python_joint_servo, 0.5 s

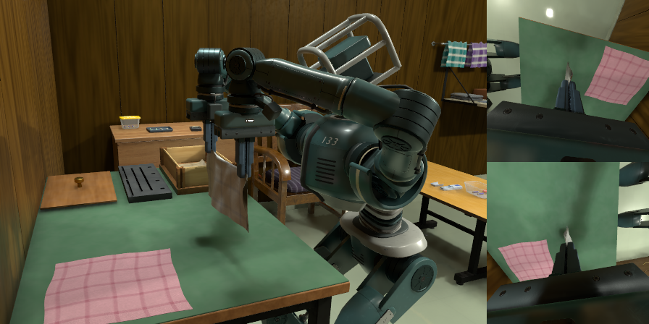R joints 129 8 -99 74 -53 98 -26, 432 9 230, 0 0 -100, -100 -3 0, 2. L joints 136 44 -107 94 -57 103 -40, 421 225 230, 0 -1 -100, 100 2 0, 2. Torso joints 218. Base. Camera 689 949 458, -33 -91 -26, -94 34 2
right.servo_j([2.247, 0.142, -1.726, 1.289, -0.917, 1.708, -0.455])
right.gripper.move(0.002)
left.servo_j([2.370, 0.774, -1.873, 1.640, -0.986, 1.804, -0.696])
left.gripper.move(0.002)
torso.move(0.218)
base.move(0.000, 0.000, 0.000)

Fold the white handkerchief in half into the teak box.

right.servo_j([2.248, 0.143, -1.727, 1.291, -0.918, 1.708, -0.454])
right.gripper.move(0.000)
left.servo_j([2.369, 0.772, -1.872, 1.639, -0.987, 1.804, -0.696])
left.gripper.move(0.000)
